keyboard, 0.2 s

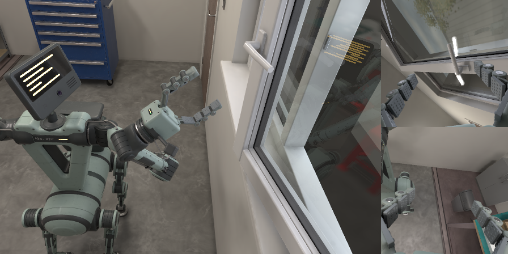R -816 612 657, 66 64 -38, -31 -22 -92, 116. L 63 344 539, 79 -57 22, 51 81 28, 116. Camera 1811, 4 65 76, 100 -6 0

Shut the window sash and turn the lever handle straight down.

L> d19 r2 s3 k5 e2 j4
